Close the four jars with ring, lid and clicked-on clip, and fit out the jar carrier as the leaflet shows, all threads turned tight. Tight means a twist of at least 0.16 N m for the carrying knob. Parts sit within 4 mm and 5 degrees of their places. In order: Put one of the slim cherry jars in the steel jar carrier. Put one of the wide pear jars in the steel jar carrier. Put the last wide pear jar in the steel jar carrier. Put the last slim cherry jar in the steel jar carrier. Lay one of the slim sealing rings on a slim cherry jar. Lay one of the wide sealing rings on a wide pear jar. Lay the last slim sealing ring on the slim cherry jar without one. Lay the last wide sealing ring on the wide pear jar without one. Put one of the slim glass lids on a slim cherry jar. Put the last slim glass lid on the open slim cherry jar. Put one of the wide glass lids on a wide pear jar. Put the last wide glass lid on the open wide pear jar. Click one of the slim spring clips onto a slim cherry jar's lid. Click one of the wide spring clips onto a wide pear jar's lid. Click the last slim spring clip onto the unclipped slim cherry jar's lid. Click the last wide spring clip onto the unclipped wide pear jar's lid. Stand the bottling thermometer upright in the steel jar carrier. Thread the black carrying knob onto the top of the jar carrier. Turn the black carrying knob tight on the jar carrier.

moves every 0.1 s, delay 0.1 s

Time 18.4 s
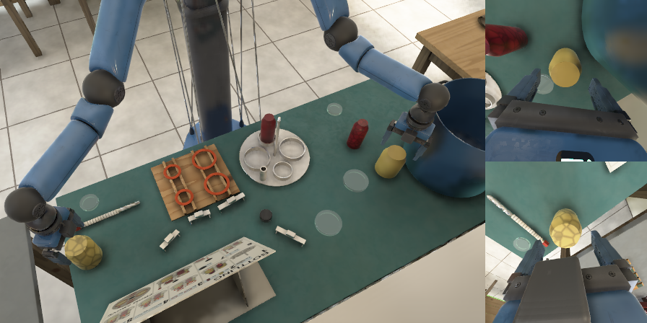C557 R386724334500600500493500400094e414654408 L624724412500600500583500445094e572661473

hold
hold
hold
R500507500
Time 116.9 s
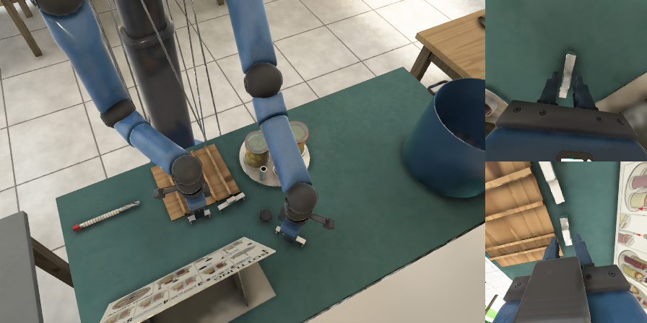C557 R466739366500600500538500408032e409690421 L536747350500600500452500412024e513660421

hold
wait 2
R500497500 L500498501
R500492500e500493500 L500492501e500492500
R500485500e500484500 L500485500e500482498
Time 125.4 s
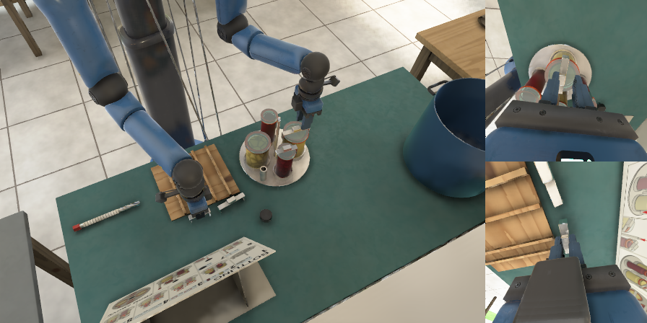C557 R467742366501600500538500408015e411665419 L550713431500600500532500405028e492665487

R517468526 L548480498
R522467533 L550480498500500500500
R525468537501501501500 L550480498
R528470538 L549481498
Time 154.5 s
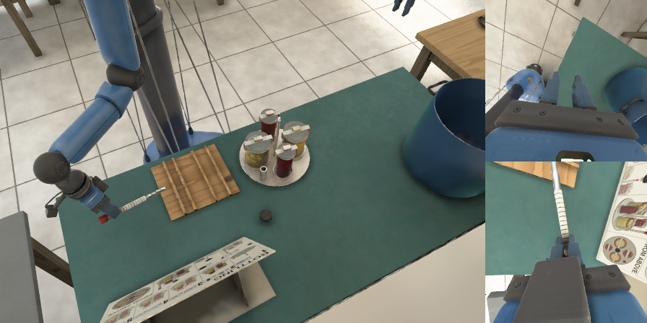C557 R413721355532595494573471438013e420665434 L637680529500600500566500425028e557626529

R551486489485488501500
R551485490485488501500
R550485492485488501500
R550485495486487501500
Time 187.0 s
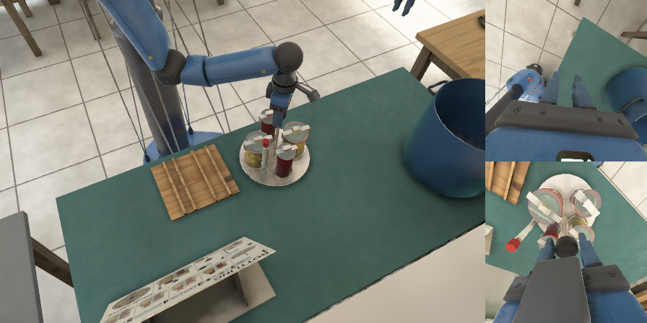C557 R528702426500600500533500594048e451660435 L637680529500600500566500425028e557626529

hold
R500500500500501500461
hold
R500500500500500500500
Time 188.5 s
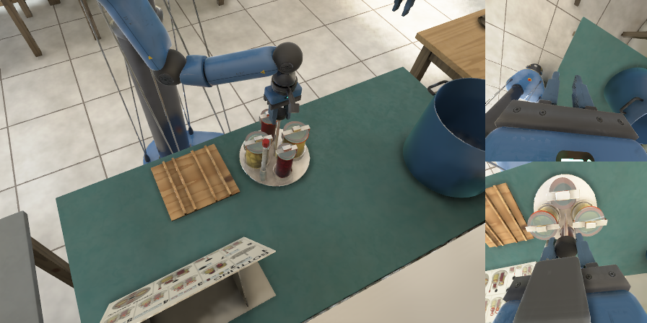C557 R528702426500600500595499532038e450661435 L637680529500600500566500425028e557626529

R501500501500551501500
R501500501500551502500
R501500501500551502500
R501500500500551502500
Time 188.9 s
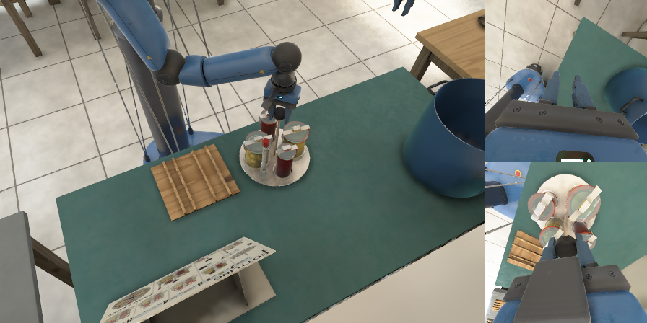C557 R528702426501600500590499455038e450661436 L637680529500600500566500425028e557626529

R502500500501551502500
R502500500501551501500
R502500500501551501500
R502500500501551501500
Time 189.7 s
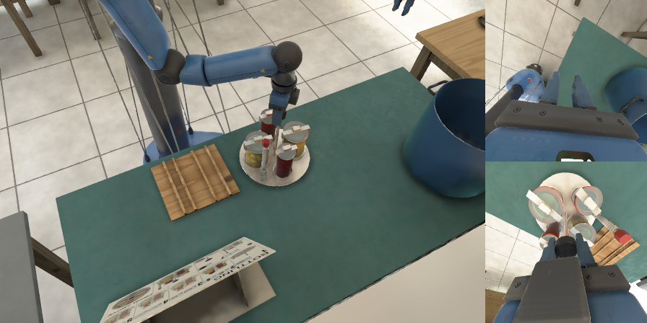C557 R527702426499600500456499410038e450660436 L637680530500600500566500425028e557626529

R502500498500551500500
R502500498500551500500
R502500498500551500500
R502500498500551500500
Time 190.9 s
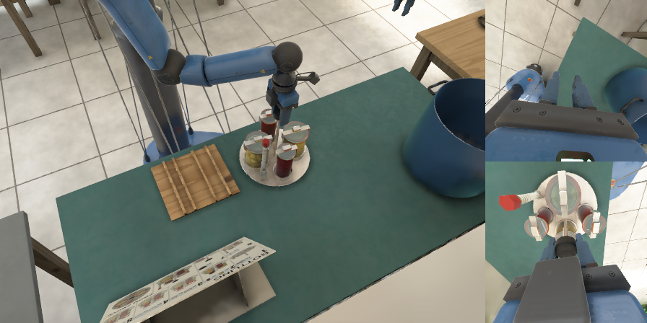C557 R528702426501600500466500594038e450661436 L637680530500600500566500425028e557626529

R500500499500510501500
hold
hold
hold
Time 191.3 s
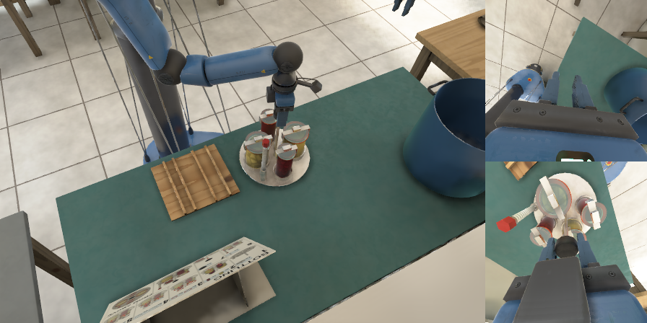C557 R528702426500600500492500600048e450660436 L637680529500600500566500425028e557626529

hold
hold
hold
R499500500500478500500
R499500500501457500500
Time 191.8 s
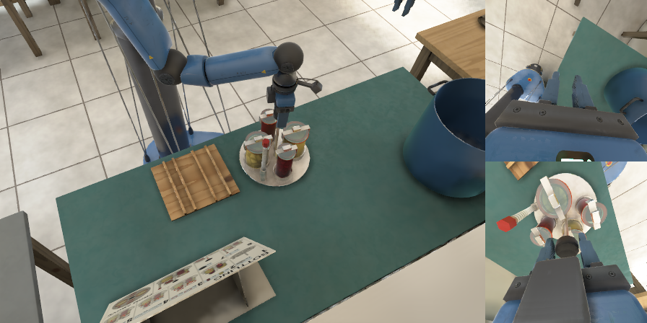C557 R528703426500600500491500600048e451660435 L637680529500600500566500425028e557626529

R500499500501450499500
R500499500500449499500
R499500500500449500500
R500500500500449500500
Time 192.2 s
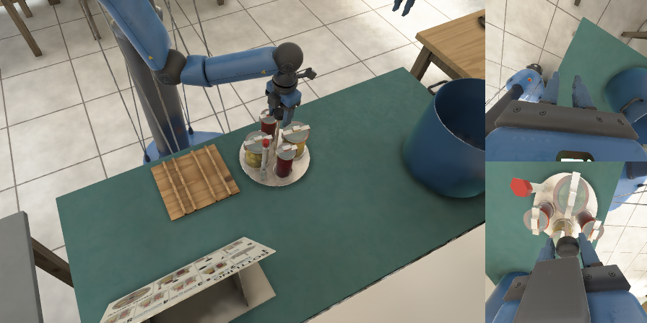C557 R528702426500600500428500570048e450660435 L637680529500600500566500425028e557626529

R500500500500449499500
R500500500500449499500
R500500500500449500500
R500499500500449500500
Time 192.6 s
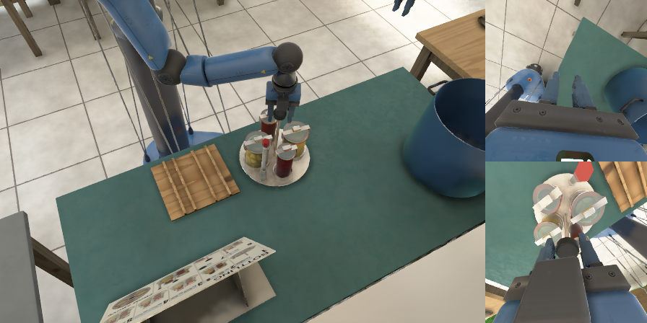C557 R528703426500600500400500498048e450660436 L637680530500600500566500425028e557626529

R499499500501449500500
R499500500501449500500
R500500500500450500500
R500500500500449499500
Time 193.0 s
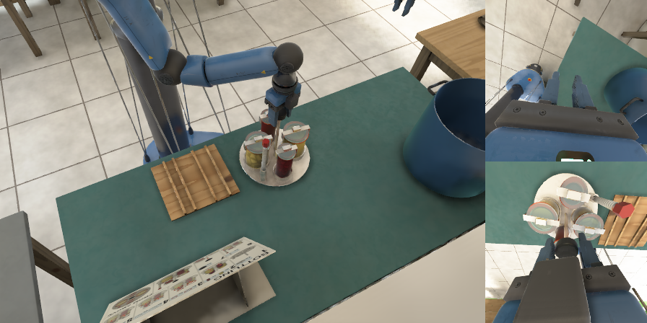C557 R528703426500600500430500429048e451660435 L637680529500600500566500425028e557626529

R500500500500449499500
R500499500500449500500
R500499500500449500500
R499500500500449499500
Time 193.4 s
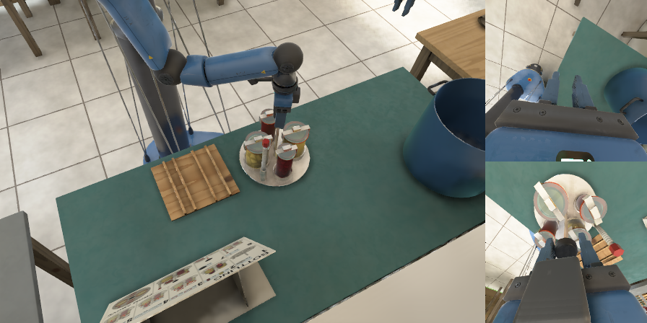C557 R528702426500600500501500400048e451660435 L637680529500600500566500425028e557626529

R499500500500449499500
R500500500500449500500
R500500500500449500500
R500499500500450500500
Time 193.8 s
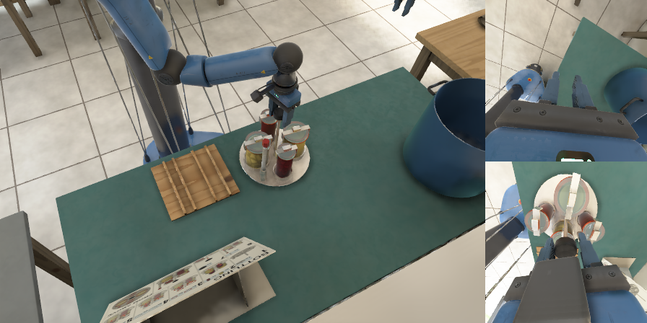C557 R528703426500600500571500430048e451660435 L637680529500600500566500425028e557626529

R500499500500450500500
R500500501500449499500
R499500501501449499500
R499500500500449500500
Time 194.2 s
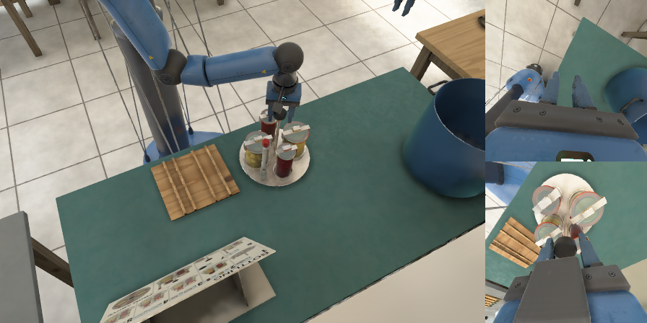C557 R528703426500600500600500500048e451660435 L637680529500600500566500425028e557626529

R500499499500449500500
R500499500500449499500
R500500500500449499500
R500500500500452500500
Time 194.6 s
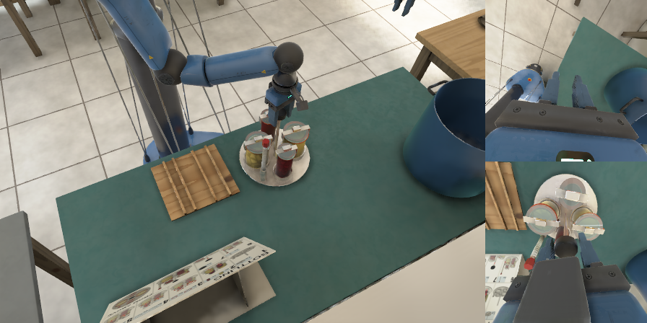C557 R528702426500600500571500570048e450660435 L637680529500600500566500425028e557626529

R500500500500471500500
R500500500500490500500
hold
R499499500500500500460
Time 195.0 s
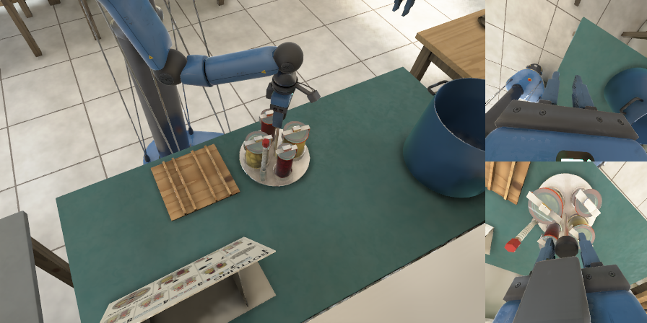C557 R528703426500600500532500595048e451660435 L637680529500600500566500425028e557626529

R499499500500501500460
R500500500500501500460
hold
R500500500500500500460
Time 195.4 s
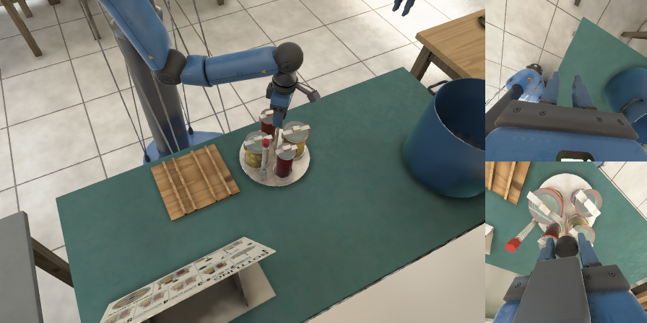C557 R528703426500600500533500594040e451660435 L637680529500600500566500425028e557626529

R499499500500500500490
R499499500500500500490
R499499500500500500490
hold
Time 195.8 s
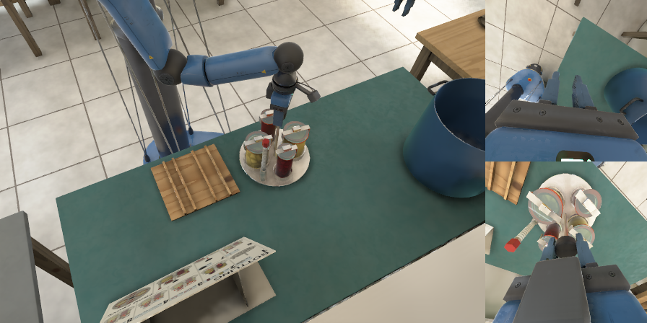C557 R528703426500600500533500594038e451660435 L637680529500600500566500425028e557626529

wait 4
R500500500500522500500
R500500500500543500500
R500500500500550500500
R500500500500551500500
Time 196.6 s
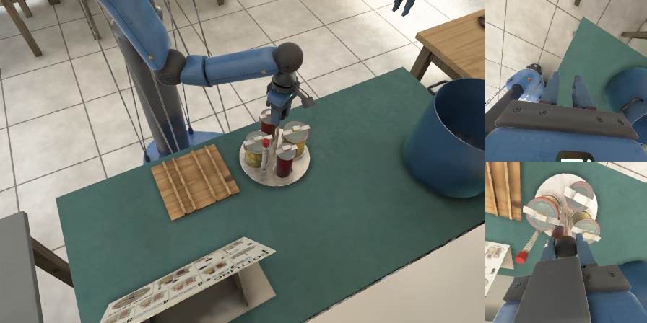C557 R528703426500600500569500573038e451660435 L637680529500600500566500425028e557626529

R500500500500551500500
R500500501500551501500
R500500501500551501500
R501500501500551501500
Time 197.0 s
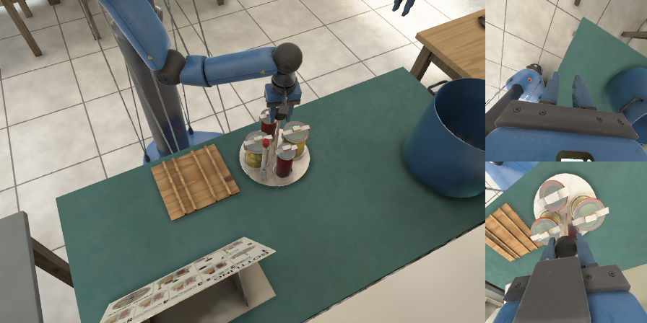C557 R528703426500600500600500503038e450661435 L637680529500600500566500425028e557626529

R501500501500551501500
R501500501500551501500
R502500501500551501500
R502500501501551501500
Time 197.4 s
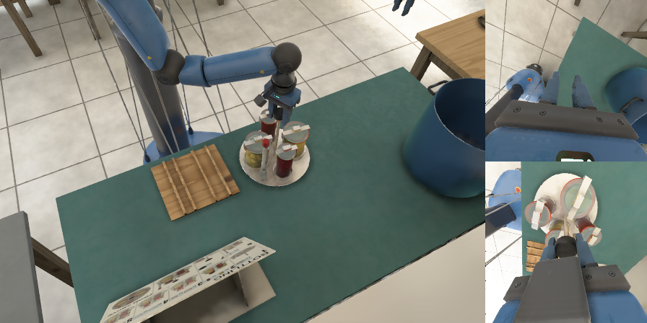C557 R527703426501600499573499432038e450661436 L637680529500600500566500425028e557626529

R502500500501551501500
R502500500501551501500
R503500500501551500500
R503500500501551500500
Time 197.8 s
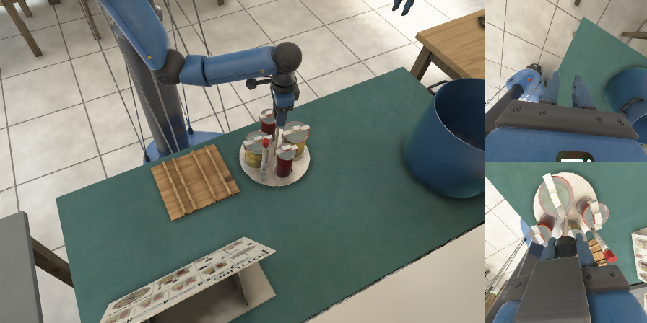C557 R527703426500600499504499400038e450661436 L637680530500600500566500425028e557626529

R503500499501551500500
R503500499500551500500
R503500499500551500500
R503500498500551500500
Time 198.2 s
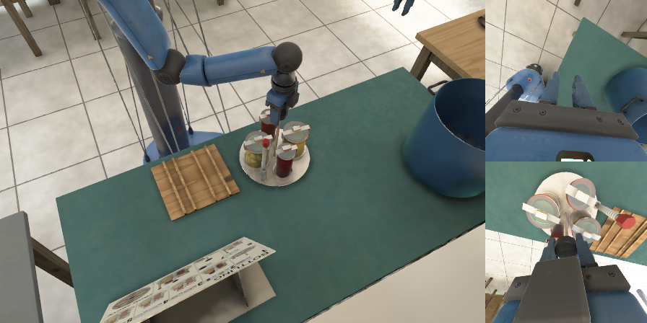C557 R527703426500600500433500426038e450661436 L637680530500600500566500425028e557626529

R502500498500551500500
R502500498499552500500
R502500498499551500500
R501500498500551501500
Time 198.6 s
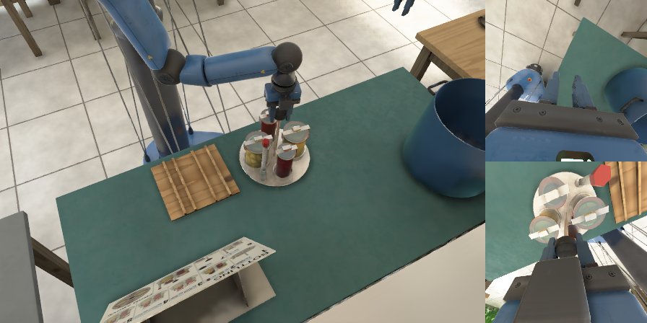C557 R528703427500600500400500495038e450661436 L637680530500600500566500425028e557626529

R501500497500551501500
R501500497499551501500
R500500498500551501500
R500500498500552501500
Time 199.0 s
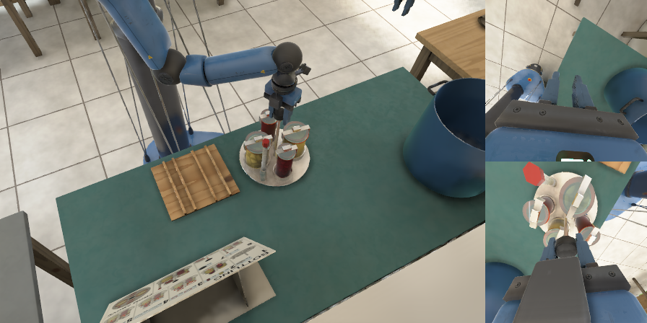C557 R528703426501600500425501567038e450661436 L637680530500600500566500425028e557626529

R500500498500551501500
R500500498500547501510
R499500499500530501500
hold
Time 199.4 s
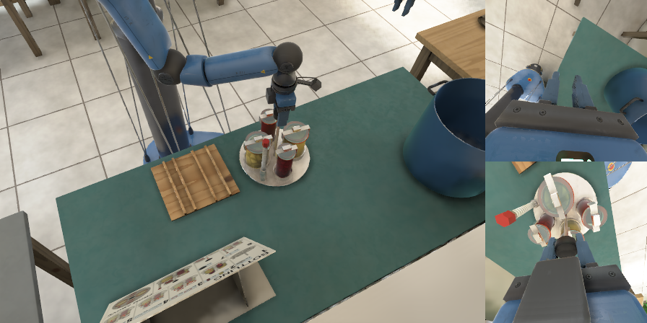C557 R528703426501600500487501599038e450661436 L637680530500600500566500425028e557626529

hold
hold
hold
hold
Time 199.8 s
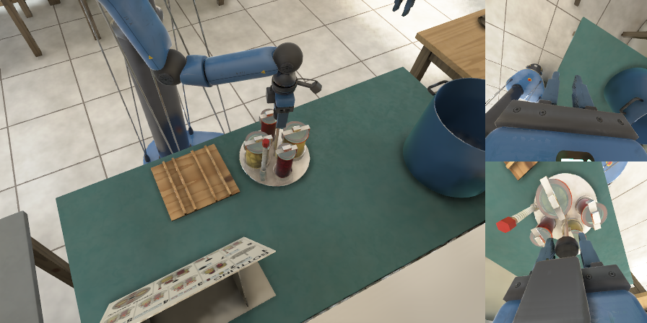C557 R528703426500600500491500600048e450661436 L637680529500600500566500425028e557626529

hold
R500500500501479500500
R500500500501457500500
R500499500500450499500
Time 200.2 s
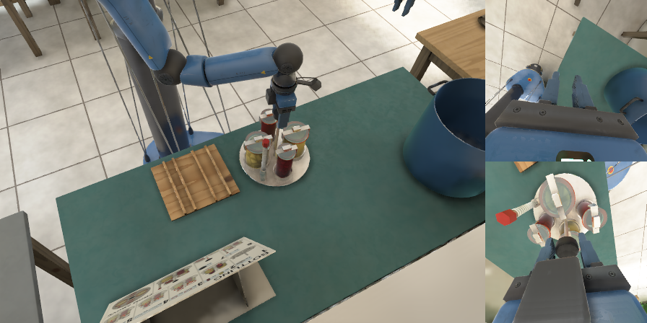C557 R528703426500600500469500595048e450660435 L637680529500600500566500425028e557626529

R500499500500449499500
R500500500500448500500
R500500500500449500500
R500500500500449499500
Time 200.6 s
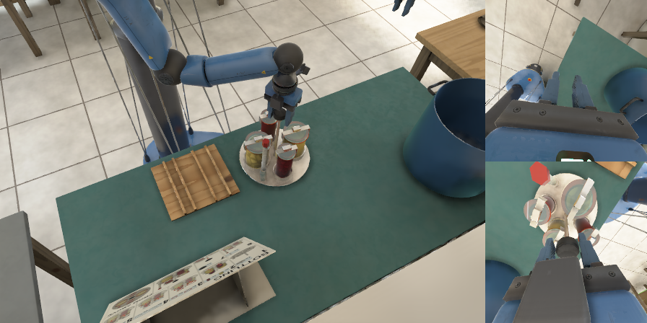C557 R528703426500600500411500546048e451660435 L637680529500600500566500425028e557626529

R500500500500449499500
R499499500500449500500
R499499500500449500500
R500500500501449500500
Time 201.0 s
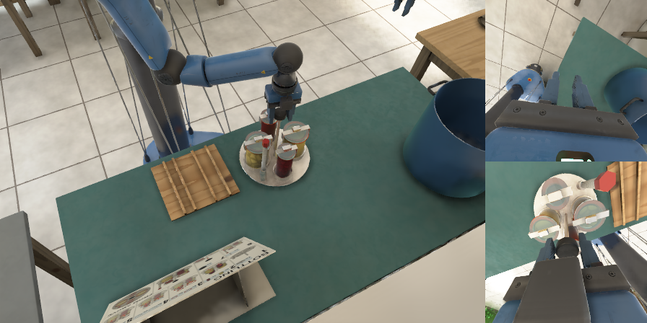C557 R528703426500600500405500470048e450661436 L637680529500600500566500425028e557626529

R500500500501449500500
R500499500500449499500
R500500500500449499500
R500500500500449500500
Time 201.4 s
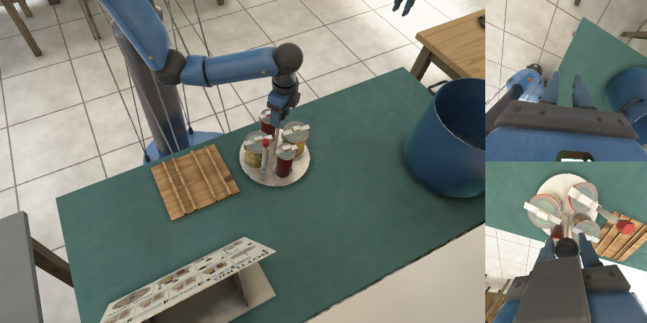C557 R528703426500600500454500411048e450660435 L637680529500600500566500425028e557626529

R500500500500449500500
R499500500500449499500
R499500500500449499500
R500499500500449500500
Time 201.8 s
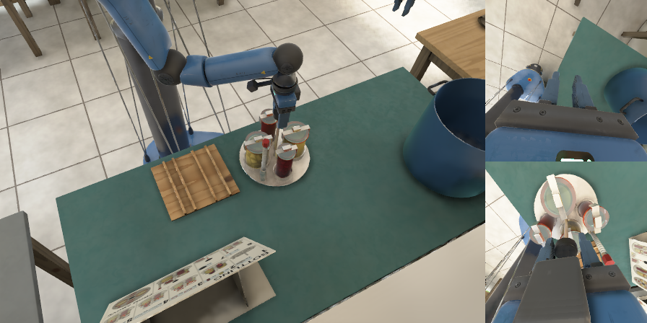C557 R528703426500600500529500404048e450660435 L637680529500600500566500425028e557626529

R500499500500449500500
R500500500500449499500
R500500500500449499500
R500499500500450500500
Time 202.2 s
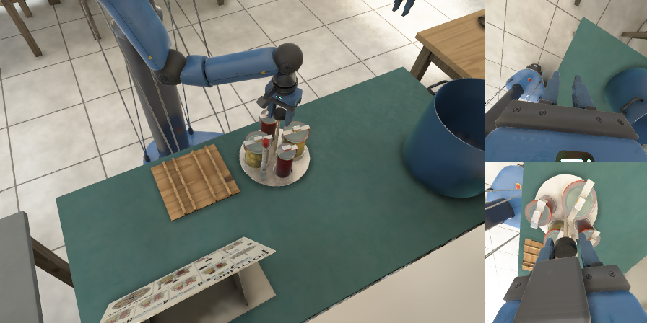C557 R528703426500600500588500453048e450660435 L637680529500600500566500425028e557626529

R499499500500450500500
R499500500500449499500
R500500500500449499500
R500500500500449500500
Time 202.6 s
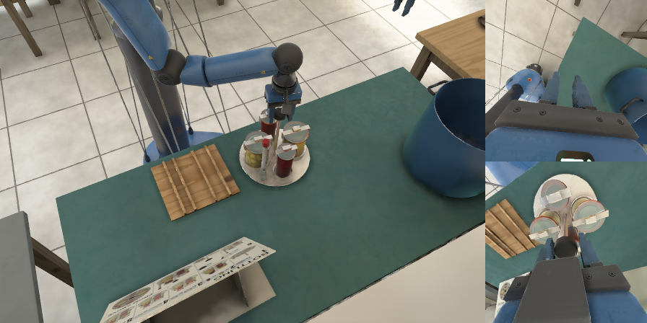C557 R528703426500600500596500529048e450661435 L637680529500600500566500425028e557626529

R500500500500449500500
R500500500500449500500
R500499500501453499500
R500499501501471499500
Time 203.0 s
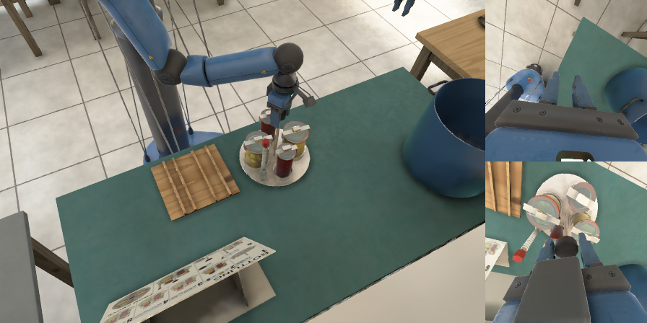C557 R528703426500600500548500587048e451660435 L637680529500600500566500425028e557626529

R499500500500490500500
hold
R500500500500500500460
R500499500500500500460
R500499500500500500460
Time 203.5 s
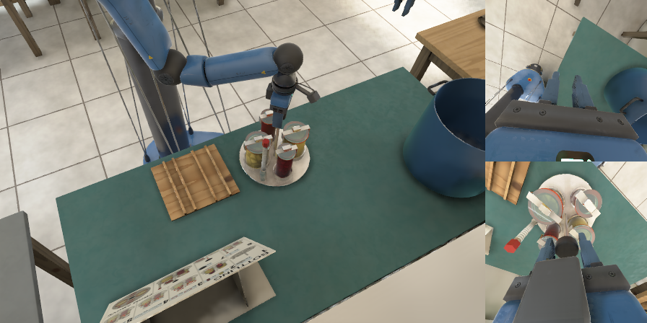C557 R528703426500600500533500595048e450660435 L637680529500600500566500425028e557626529

R500500500500500500460
hold
hold
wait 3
R500500500500522500500
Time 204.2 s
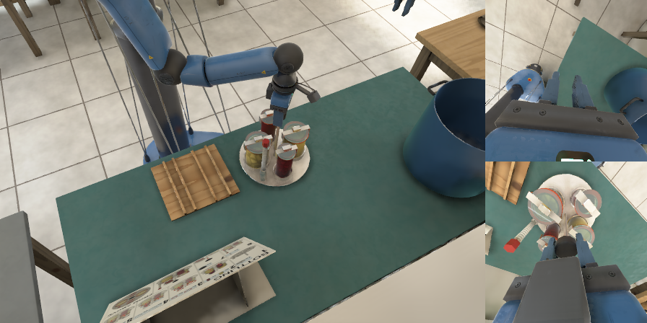C557 R528703426500600500532500595038e451660435 L637680530500600500566500425028e557626529

R500500500500544500500
R500500500499551500500
R500500500499551501500
R500500500500551501500
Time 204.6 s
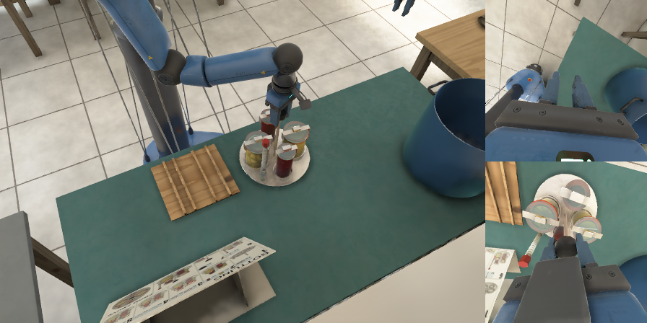C557 R528703426500600500576500565038e450661435 L637680529500600500566500425028e557626529

R500500500500551501500
R500500500500551501500
R501500501500551501500
R501500501500551502500
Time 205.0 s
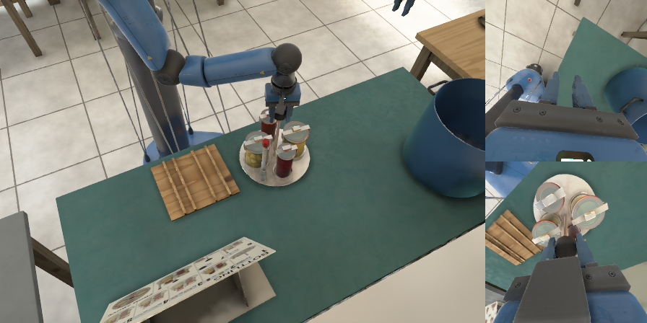C557 R528703426501600500600499493038e450661435 L637680529500600500566500425028e557626529

R501500501500551502500
R501500501500551502500
R502500500501551501500
R502500500501551501500
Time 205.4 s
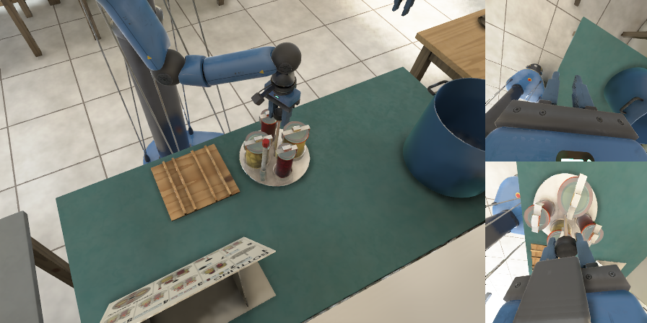C557 R527703426501600499566499425038e450661436 L637680529500600500566500425028e557626529

R502500500501551501500
R502500500501551500500
R503500500501551500500
R503500500501551500500
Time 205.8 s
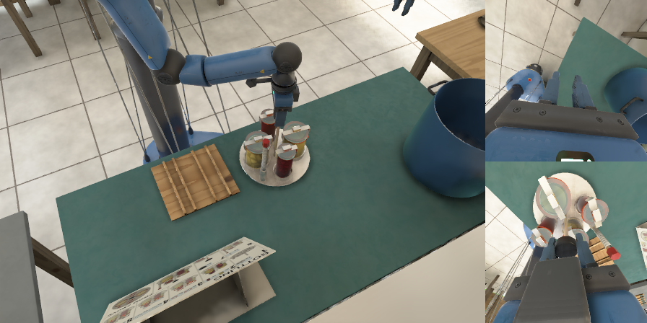C557 R527703426500600499494499400038e450661436 L637680530500600500566500425028e557626529

R503500499501551500500
R503500499501551500500
R502500499500551499500
R502500498500551499500
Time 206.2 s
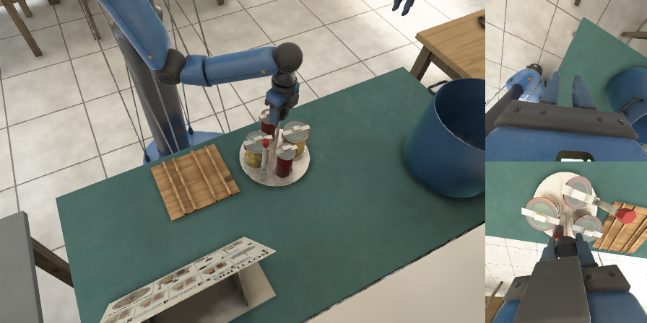C557 R527703426499600500425499433038e451660436 L637680530500600500566500425028e557626529

R502500498500551500500
R502500498500552500500
R501500498499552500500
R501500498499551500500
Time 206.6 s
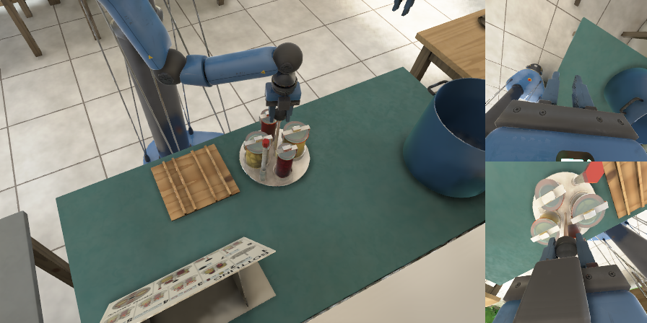C557 R528703426500600501400500505038e450661436 L637680530500600500566500425028e557626529

R501500498500551501500
R500500498500551501500
R500500498500551501500
R500500498500551501500
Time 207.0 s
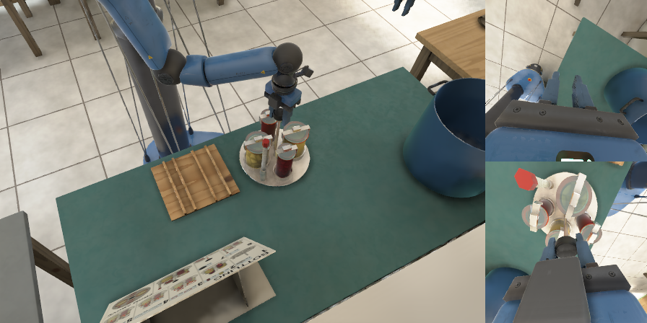C557 R528703426500600500433500574038e450661436 L637680530500600500566500425028e557626529

R500500498500548501510
R500500499500530501500
hold
hold
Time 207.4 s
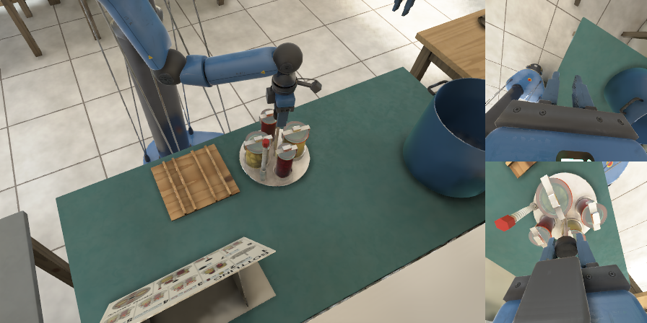C557 R528703426500600500491500600046e450661435 L637680530500600500566500425028e557626529

hold
R499500500500500500500
hold
hold
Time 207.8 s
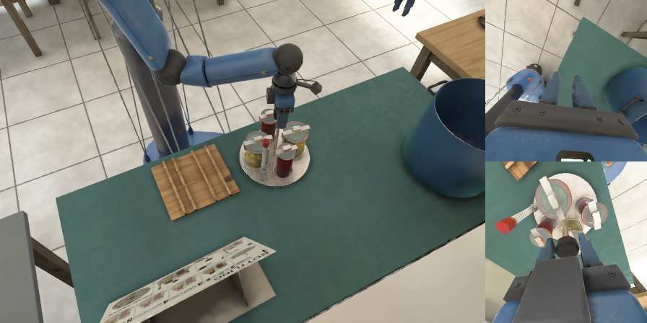C557 R528703426500600500492500600048e450660435 L637680529500600500566500425028e557626529

hold
R500500500500477500500
R500500500500454500500
R500499500500447499500
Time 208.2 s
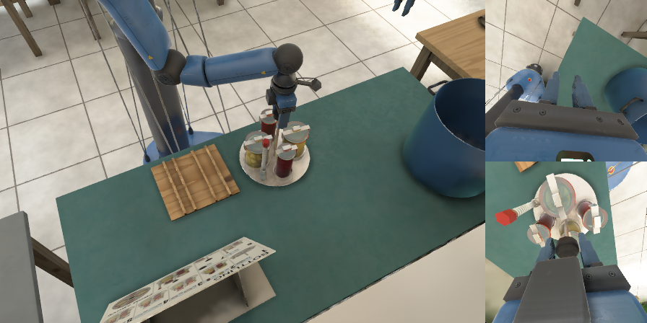C557 R528703426500600500468500595048e450660435 L637680529500600500566500425028e557626529

R500499500501447499500
R500500500501447500500
R500500500500447500500
R499500500500447499500
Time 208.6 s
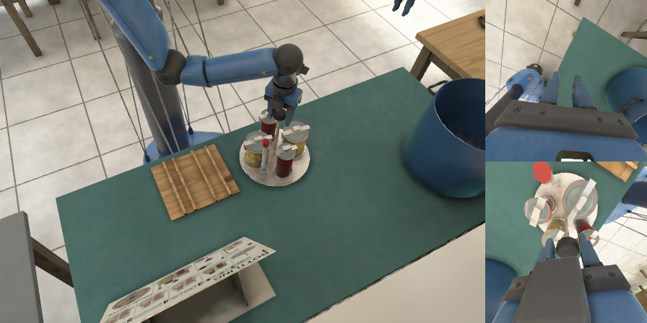C557 R528703426500600500409500542048e450660435 L637680530500600500566500425028e557626529

R499500500500446499500
R500499500500447500500
R500499500500447500500
R500500500500446500500
